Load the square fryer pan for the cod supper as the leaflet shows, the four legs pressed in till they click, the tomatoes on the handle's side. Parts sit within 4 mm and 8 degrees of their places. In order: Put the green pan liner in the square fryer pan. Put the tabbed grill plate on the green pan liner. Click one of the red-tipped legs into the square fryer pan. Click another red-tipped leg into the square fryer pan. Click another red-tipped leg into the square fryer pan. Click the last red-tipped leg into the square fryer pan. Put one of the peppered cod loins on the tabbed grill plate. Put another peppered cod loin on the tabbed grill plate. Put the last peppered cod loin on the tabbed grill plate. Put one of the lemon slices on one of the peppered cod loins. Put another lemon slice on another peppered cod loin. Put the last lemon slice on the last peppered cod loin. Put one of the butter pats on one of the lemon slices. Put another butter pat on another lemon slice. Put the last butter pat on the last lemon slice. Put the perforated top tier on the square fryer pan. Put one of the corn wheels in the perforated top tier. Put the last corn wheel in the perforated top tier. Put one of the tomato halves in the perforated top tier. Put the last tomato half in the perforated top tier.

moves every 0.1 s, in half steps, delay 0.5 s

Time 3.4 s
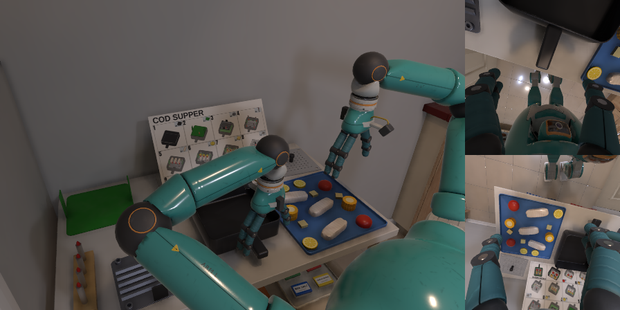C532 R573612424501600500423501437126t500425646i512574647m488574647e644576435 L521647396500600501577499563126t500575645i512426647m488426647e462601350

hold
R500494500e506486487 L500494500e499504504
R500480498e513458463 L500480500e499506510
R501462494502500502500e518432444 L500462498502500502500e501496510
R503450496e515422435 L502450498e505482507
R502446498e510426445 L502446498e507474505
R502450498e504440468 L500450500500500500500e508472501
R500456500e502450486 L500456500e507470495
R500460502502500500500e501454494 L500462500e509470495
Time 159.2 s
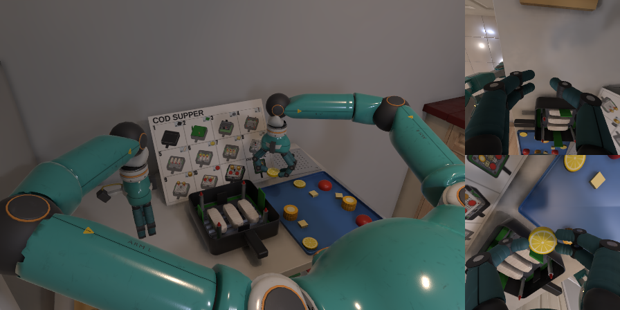C532 R530651465501600500594499465036t500472629i512526630m488526630e602589447 L447638393500600501460499591024t500520645i512480647m488480646e438572319

R417506444
R428520452
R439536457
R459552472
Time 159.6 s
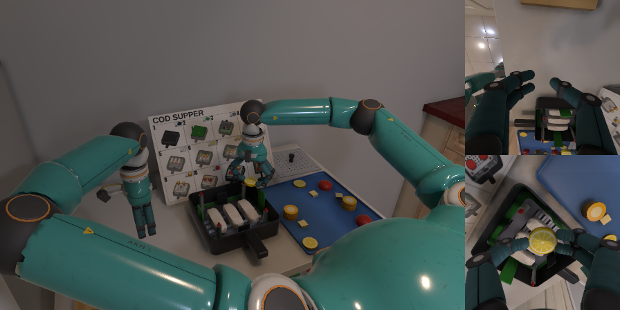C532 R512651453501600500594499465036t500472629i512526630m488526630e585590443 L447638393500600501460499591024t500520645i512480647m488480646e438572319

R476558484
R491546495
R498532498
R500516498
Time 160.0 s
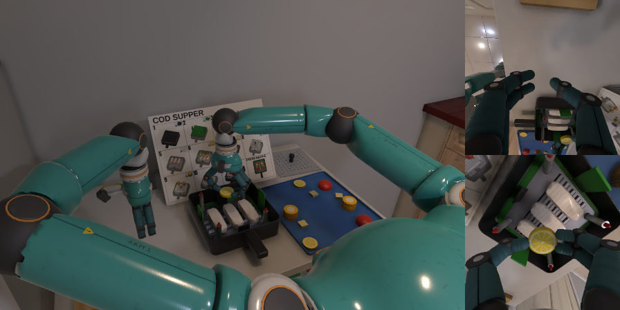C532 R494653441501600500594499465036t500472629i512526630m488526630e567592434 L447638393500600501460499591024t500520645i512480647m488480646e438572319

hold
hold
hold
hold
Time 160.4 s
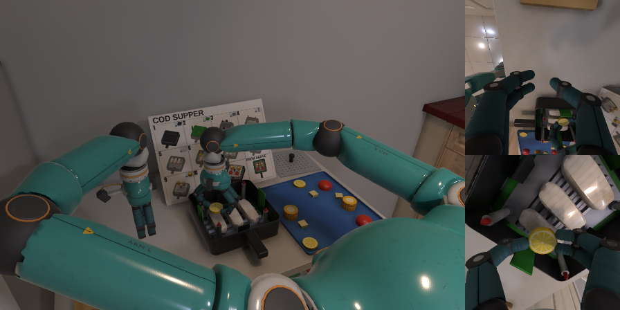C532 R487664437501600500594499465036t500472629i512526630m488526630e561599430 L447638393500600501460499591024t500520645i512480647m488480646e438572319

R498510500
R498522500498500502500
R500524500
R500518502
hold
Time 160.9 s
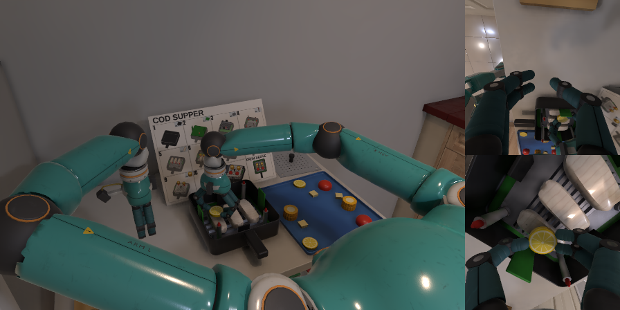C532 R487666436500600500594500465036t500472629i512526630m488526630e561600430 L447638393500600501460499591024t500520645i512480647m488480646e438572319

hold
hold
Rt500502500i500498500m500498500
Rt500499500i500499500m500499500
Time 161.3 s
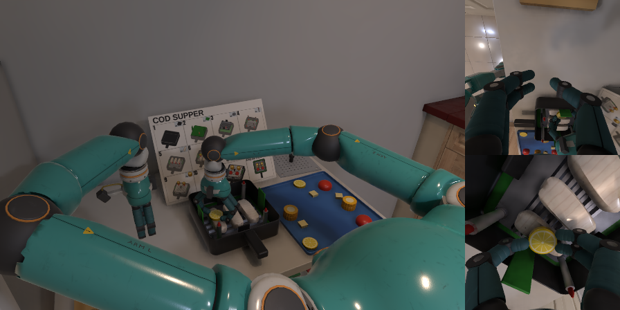C532 R487670437500600499594500465036t500472629i512526630m488526630e561602430 L447638393500600501460499591024t500520645i512480647m488480646e438572319

Rt500498500i500502500m500502500
Rt500497500i500503500m500503500
Rt500497500i500504500m500504500
hold
hold
Rm500502500
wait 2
R500492500
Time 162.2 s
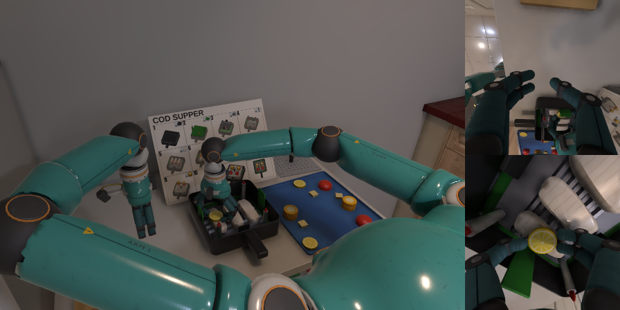C532 R487671437500600499594500465043t500469629i512529630m488529630e561603430 L447638393500600501460499591024t500520645i512480647m488480646e438572319

R502474500
R509450507i500501500
R522428517
R542430530500496500500e543452524
R563448543500490500500
R577470555500486500500
R581490558498484500500
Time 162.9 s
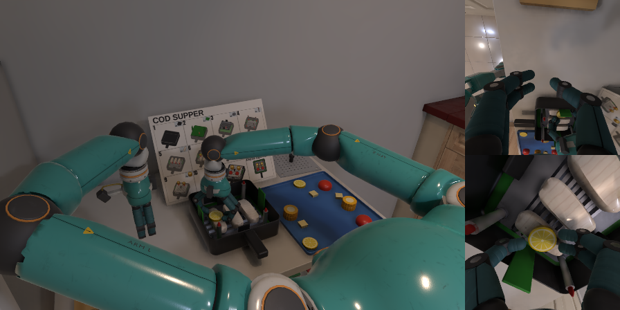C532 R487668437500600499594500465046t500468629i512530630m488531630e561601431 L447638393500600501460499591024t500520645i512480647m488480646e438572319

R582498560498484498500
R582500560500484498500
R580500560500484500500
R582500562500484500500
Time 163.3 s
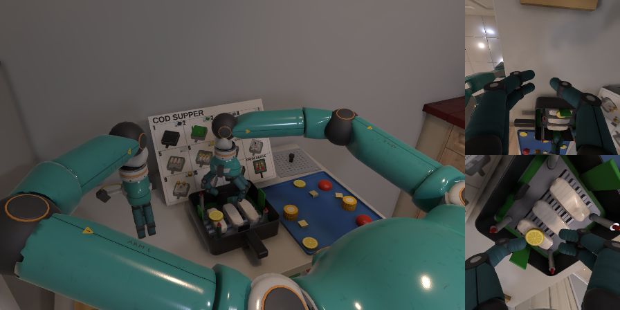C532 R496654443499600499595501468046t500468629i512531630m488531630e571592436 L447638393500600501460499591024t500520645i512480647m488480646e438572319

R582500562500484500500
R581500558500484498500
R583500558500484498500
R580500560500486500500
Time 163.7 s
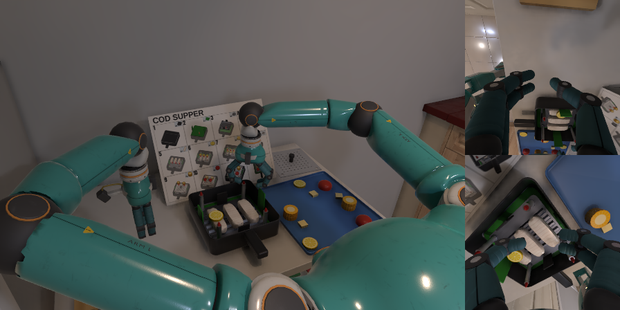C532 R514653456500600499598500480046t500468629i512531630m488531630e588591444 L447638393500600501460499591024t500520645i512480647m488480646e438572319

R580506560500486500500e556500502
R580514560500484500500e555502500
R570528550500486500500
R553544540500488498500
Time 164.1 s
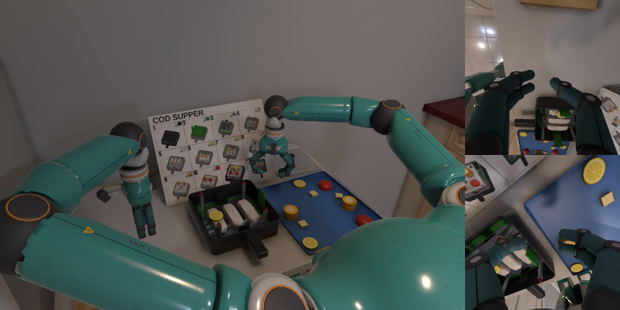C532 R533653469500600499600500492046t500468629i512531630m488531630e604592448 L447638393500600501460499591024t500520645i512480647m488480646e438572319

R535554527500488498500
R520562515500488500500
R511556508502492500500
R504542503502494500500
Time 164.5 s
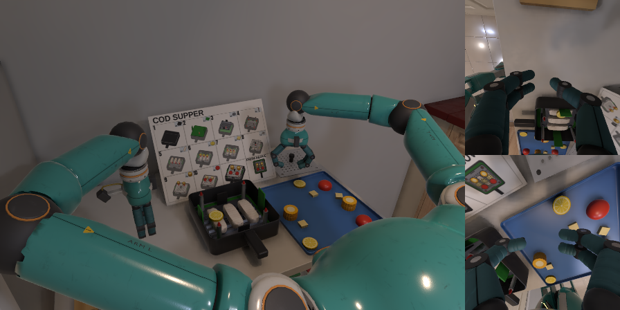C532 R551654482499600499600501504046t500468629i512531630m488531630e617592448 L447638393500600501460499591024t500520645i512480647m488480646e438572319

R500524500
R500510500
hold
hold
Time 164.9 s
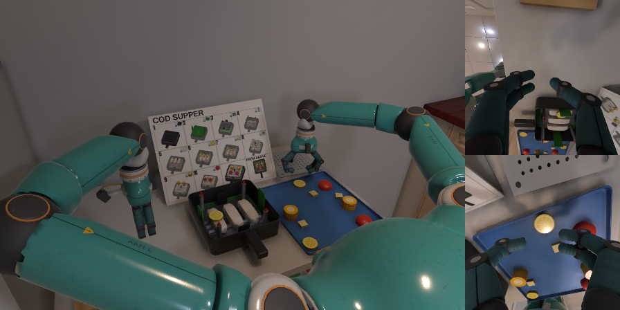C532 R560666489500600499599500514046t500468629i512531630m488531630e622598449 L447638393500600501460499591024t500520645i512480647m488480646e438572319

hold
hold
R500516502t500499500i500501500m500501500
R500532502
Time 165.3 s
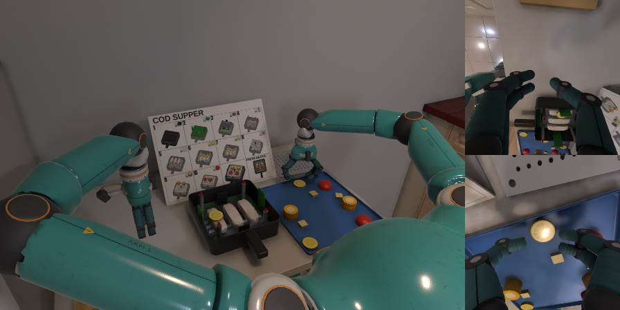C532 R561672489500600500599500517046t500468629i512531630m488531630e622601449 L447638393500600501460499591024t500520645i512480647m488480646e438572319

R500536502498498500500
R500528502
R498516500
hold
R500502500i500501501
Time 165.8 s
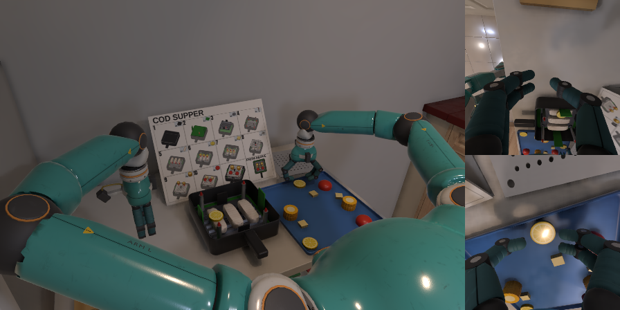C532 R561674489500600500599500516047t500467629i512531630m488531630e622602449 L447638393500600501460499591024t500520645i512480647m488480646e438572319

hold
Rt500504500i500496500m500496500
hold
Rt500504500m500495500
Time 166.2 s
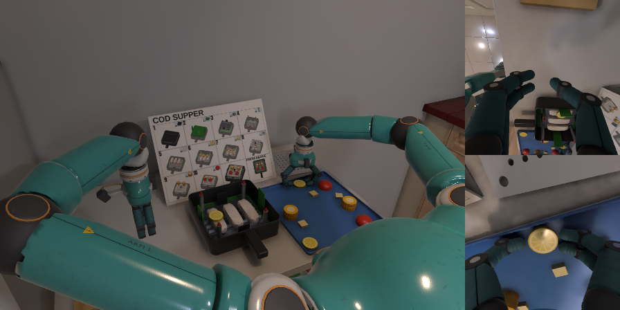C532 R560679489500600499598500517048t500467629i512531630m488532630e621605450 L447638393500600501460499591024t500520645i512480647m488480646e438572319

Rt500505500i500496500m500495500
Rt500505500i500496500
Rt500499500i500496500m500501500
Rt500500499i500499500m500499500
Rt500502498i500499499m500497499
R500498500t500504499
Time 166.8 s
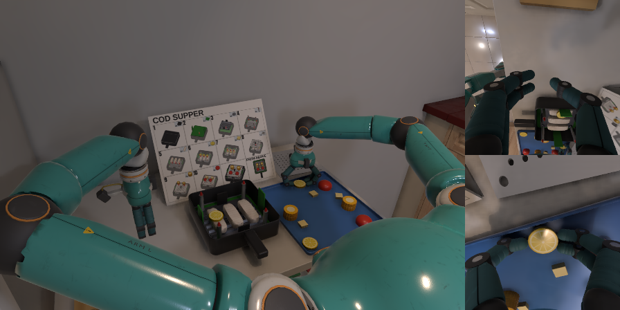C532 R560679489500600499598500517041t500470629i512528630m488528630e621605450 L447638393500600501460499591024t500520645i512480647m488480646e438572319

R500482500i500498500
R500458500
R498428500
R493408495t500503499m500497499
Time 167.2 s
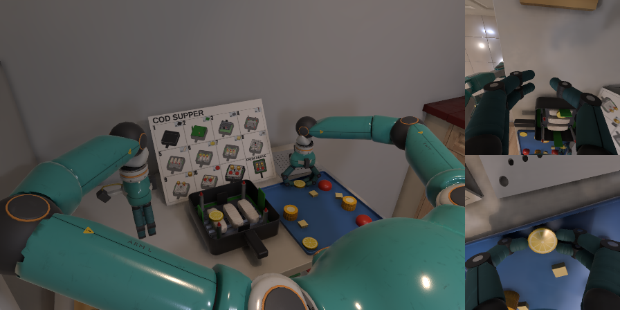C532 R560679489500600499598500517039t500471629i512526630m488527630e621605450 L447638393500600501460499591024t500520645i512480647m488480646e438572319

R478404483500502500500i500497499
R462416468500506498500e478454495
R442442451500512498500t500504499
R425468441500516500500
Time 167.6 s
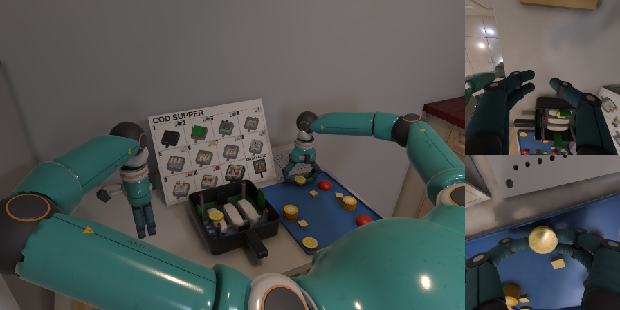C532 R561673489500600499598500517037t500472629i512526630m488526630e621603450 L447638393500600501460499591024t500520645i512480647m488480646e438572319

R418488436500518500500
R418498436500518500500
R418500436498520500500
R418500434498520502500
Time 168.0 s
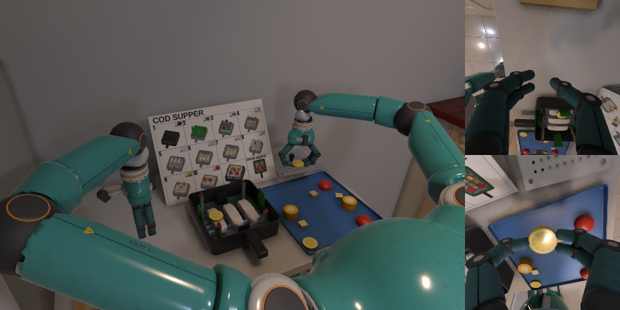C532 R554654485500600500599500514037t500472629i512526630m488526630e619593449 L447638393500600501460499591024t500520645i512480647m488480646e438572319

R418500436500518502500
R418502436500518500500
R418500436500520500500e426492478
R420504436500520500500
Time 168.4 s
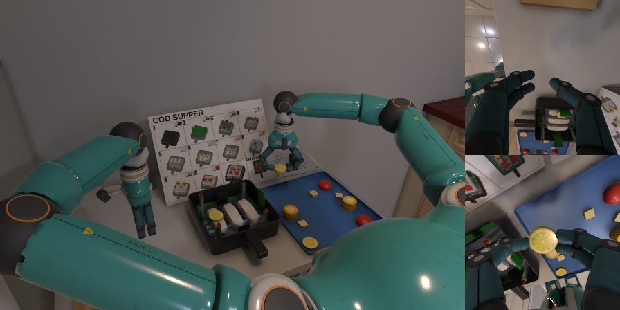C532 R536651470500600499600500500036t500473629i512526630m488526630e608591448 L447638393500600501460499591024t500520645i512480647m488480646e438572319

R427516441500518502500
R435532448500516502500
R453550463502516500500
R473560478502514500500
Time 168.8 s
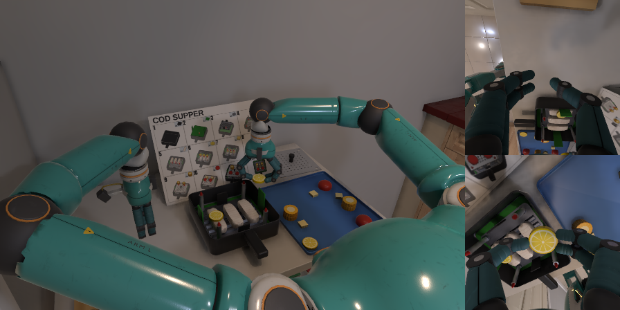C532 R518651456500600499599500485036t500473629i512526630m488526630e593591446 L447638393500600501460499591024t500520645i512480647m488480646e438572319

R489550490500510502500
R496534497500506502500
R500518500
hold
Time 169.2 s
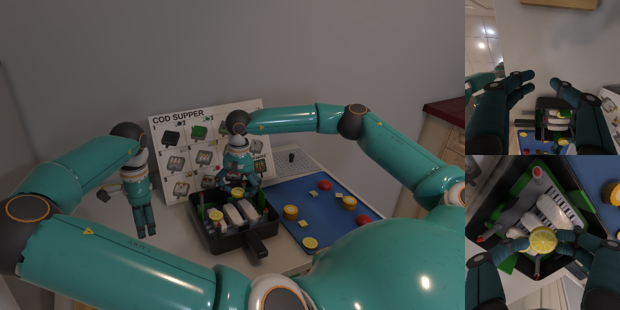C532 R502656444500600499596500472036t500473629i512526630m488526630e577592440 L447638393500600501460499591024t500520645i512480647m488480646e438572319

R500500500
hold
hold
R500510500
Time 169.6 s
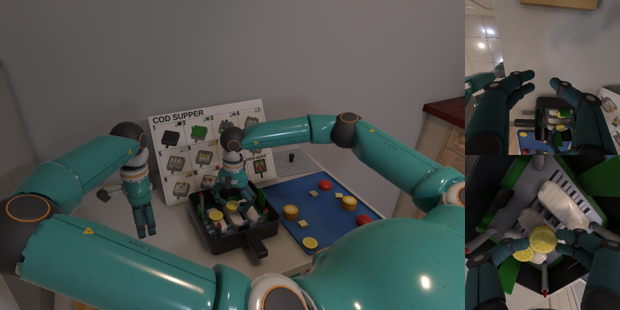C532 R500666442499600499594500465036t500473629i512526630m488526630e574597439 L447638393500600501460499591024t500520645i512480647m488480646e438572319

R500520500
R500522498498500500500
R500518500
R500510500
hold
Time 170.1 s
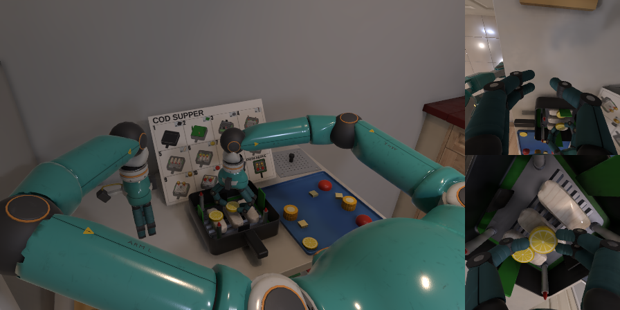C532 R500666442499600499594501465036t500473629i512526630m488526630e574598439 L447638393500600501460499591024t500520645i512480647m488480646e438572319

hold
hold
Rt500502500i500498500m500498500
Rt500500499i500499500m500499500
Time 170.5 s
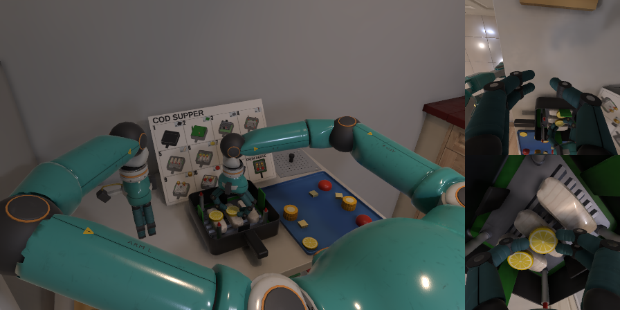C532 R500670442499600499594500465036t500473629i512526630m488526630e573600439 L447638393500600501460499591024t500520645i512480647m488480646e438572319

Rt500498500i500502500m500502500
Rt500497500i500503500m500503500
Rt500497501i500504500m500504500
Rt500498500
Rt500498500
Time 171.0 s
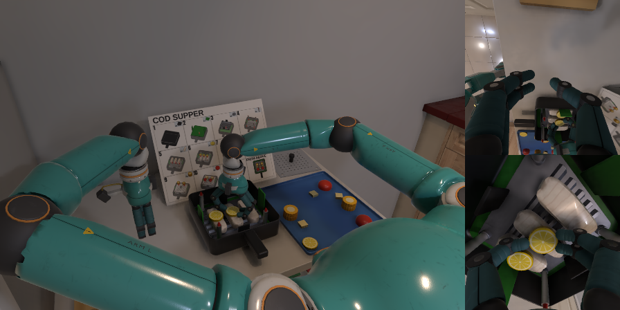C532 R500671442499600499594500465036t500473629i512526630m488526630e573600439 L447638393500600501460499591024t500520645i512480647m488480646e438572319

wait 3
R500492500
R500476500
R498466500
R500468500
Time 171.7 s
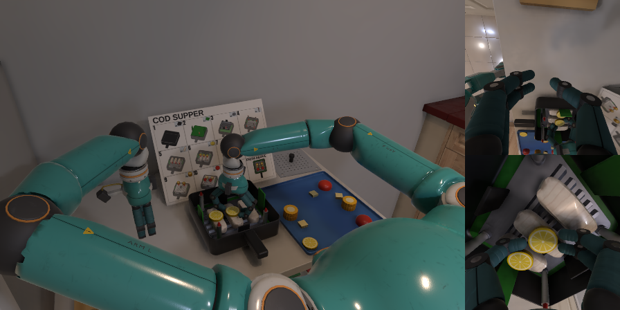C532 R500671442499600499594500465045t500468629i512530630m488530630e573600439 L447638393500600501460499591024t500520645i512480647m488480646e438572319

R500478500
hold
hold
hold
Rt500498502i500502502m500502502
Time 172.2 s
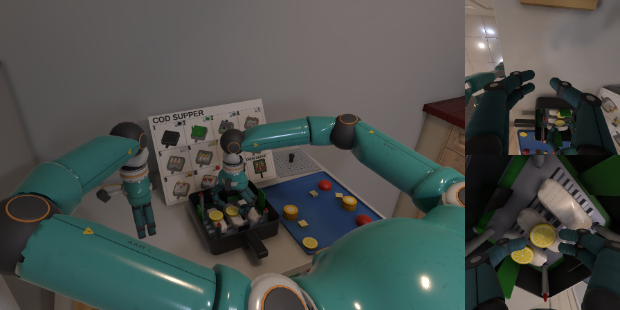C532 R499666442499600499594500465045t500468629i512530630m488530630e573598439 L447638393500600501460499591024t500520645i512480647m488480646e438572319

Rt500490510i500511510m500511510
Rt500475516i500527516m500527516
Rt500468514i500532514m500532514
Rt500473507i500527507m500527507
Rt500482500
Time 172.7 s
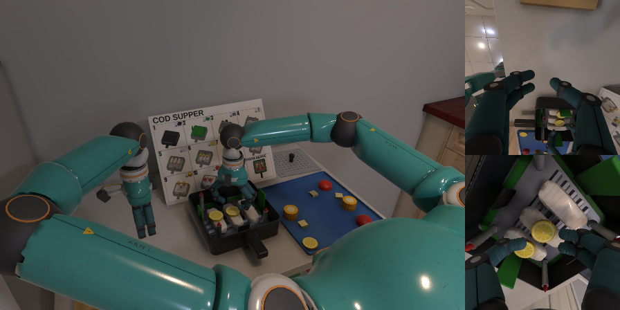C532 R499663442499600499594500465045t500468629i512530630m488530630e574596439 L447638393500600501460499591024t500520645i512480647m488480646e438572319

Rt500490499i500509499m500509499
hold
hold
R500480500t500511500i500492500m500492500
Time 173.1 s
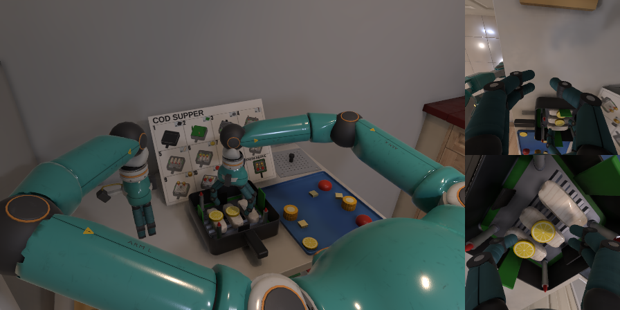C532 R499663442499600499594500465094t500445645i512556646m488556646e574597439 L447638393500600501460499591024t500520645i512480647m488480646e438572319

R506460497i500489500m500488500
R528446490t500510499i500489499m500489499
R555446480500498500500t500507499i500490499m500490499
R579462473500496500500t500506500i500489500m500489500
R594488467500496500500t500506500i500488500m500488500
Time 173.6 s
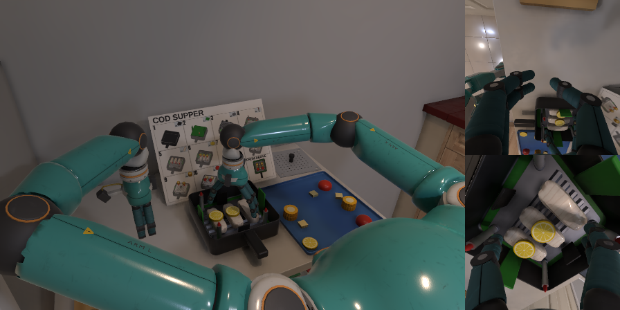C532 R499663442499600499594500465126t500425646i512573647m488573647e574597439 L447638393500600501460499591024t500520645i512480647m488480646e438572319

R598500463500496498500t500506500i500488500m500488500e588476520
R598500463500494498500t500507500i500488500m500488500e583478514
R598500463498494500500t500508500i500488500m500488500
R598502463498494500500t500508500i500488500m500488500
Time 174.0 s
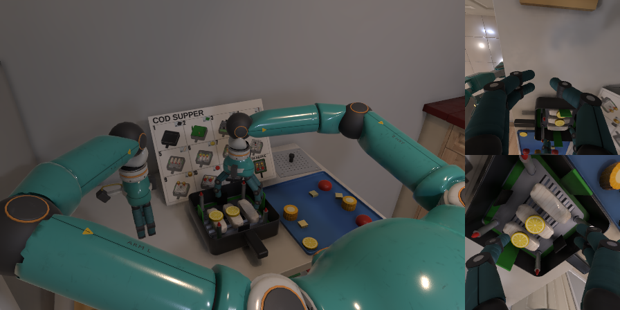C532 R506653439499600499594501466104t500438646i512560647m488559647e580590441 L447638393500600501460499591024t500520645i512480647m488480646e438572319

R598500463t500509500i500494500m500495500
R594504465500496498500t500509500i500495500m500495500
R583522469498494498500t500509500i500496500m500496500
R562542478498496498500t500511500
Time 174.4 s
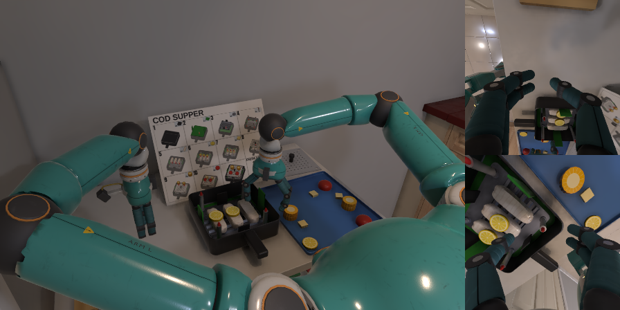C532 R527651431499600500595501469082t500446646i512545647m488545647e600584446 L447638393500600501460499591024t500520645i512480647m488480646e438572319

R534558489500496498500t500502500i500496500m500497500
R513564496t500503500i500499500m500499500
R502554498500498500500t500503499i500498500m500498500e495524507
R500536500500498500500t500507498i500496499m500496499e492512503
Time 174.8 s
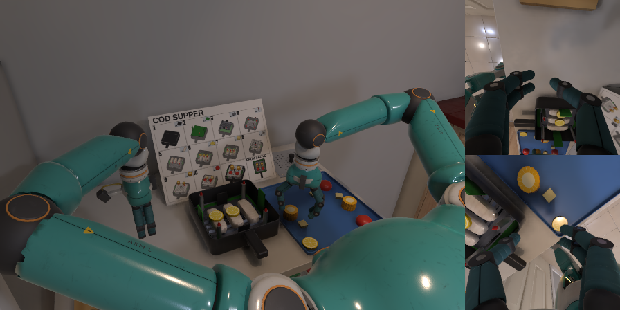C532 R546651424498600500596502472064t500455646i512536647m488536647e619583446 L447638393500600501460499591024t500520645i512480647m488480646e438572319

R500516500t500502500i500499500m500499500
Ri500501500m500501500
R500502500
Ri500502500
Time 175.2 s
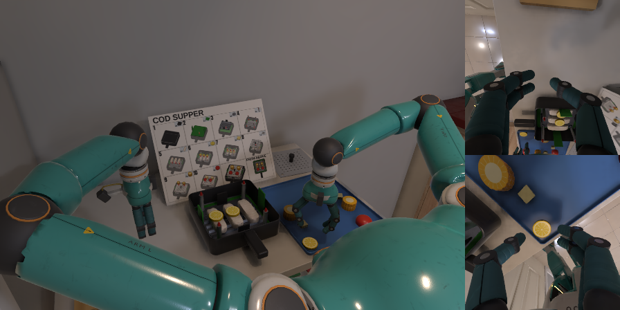C532 R557663420499600500597501476051t500463646i512531647m488532647e625589447 L447638393500600501460499591024t500520645i512480647m488480646e438572319

hold
hold
R500516502498498500500
R500530502
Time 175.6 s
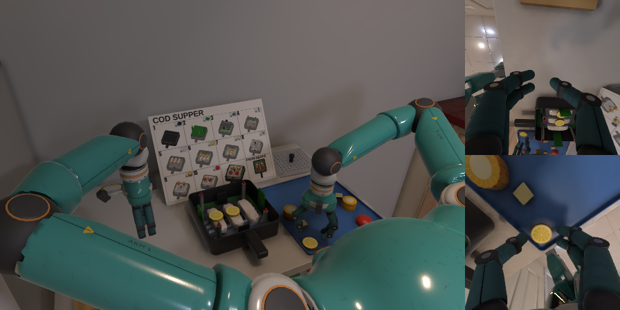C532 R557668420499600500597501477046t500467645i512530646m488530646e624591448 L447638393500600501460499591024t500520645i512480647m488480646e438572319

R500534502
R498528500
hold
R500504500
hold
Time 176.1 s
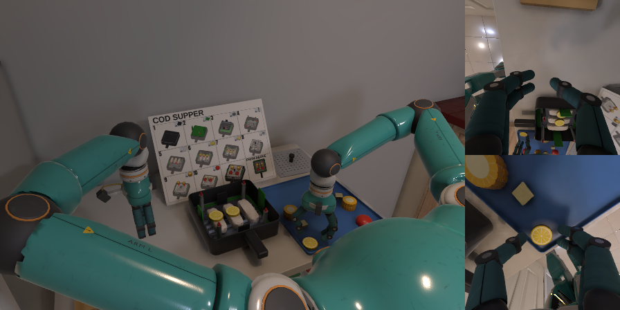C532 R557670420499600499597501477048t500467646i512532647m488531646e624591448 L447638393500600501460499591024t500520645i512480647m488480646e438572319

Rm500501500
Rt500505499i500496500m500496500
Ri500495500
Rt500505500m500495500
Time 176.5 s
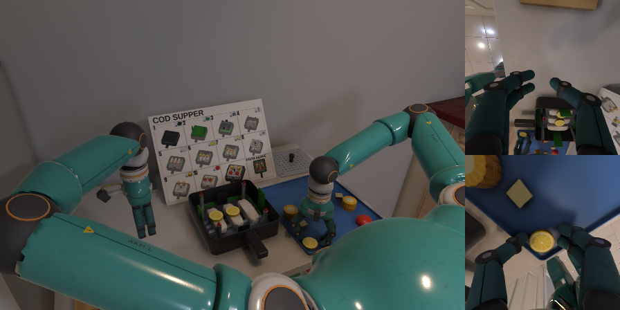C532 R557675420499600499597501477047t500467646i512532646m488531646e623595448 L447638393500600501460499591024t500520645i512480647m488480646e438572319

Rt500504500i500495500m500496500
Rt500504500i500496500m500496500
Rt500499500i500496500m500501500
Rt500502500i500501500m500498500
Rt500505498i500498499m500495499
Rt500507498i500498499m500494499
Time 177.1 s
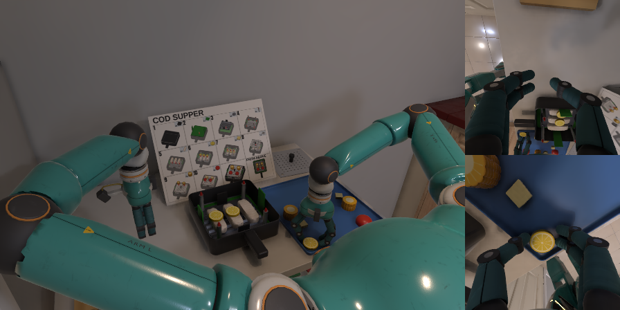C532 R557675420500600499597500477039t500472645i512529646m488528646e623595448 L447638393500600501460499591024t500520645i512480647m488480646e438572319

R503502508i500497500m500493499
R506502517i500498500
R509502521
R509504523
R509504521i500499500
